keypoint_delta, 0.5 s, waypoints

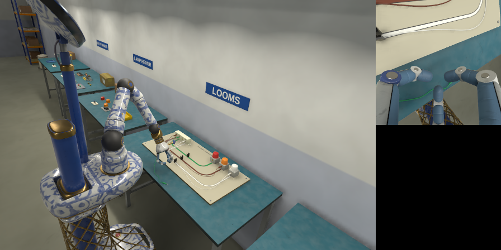R -75 933 1234, 40 87 -30, -18 -25 -95, 23, tips 0 -20 133, 17 10 133, -17 10 133. Base. Camera 1022, 3 46 89, 100 -6 0

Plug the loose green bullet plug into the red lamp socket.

R498560433500488451468481456t500499500i500500500m500500500 B500500500
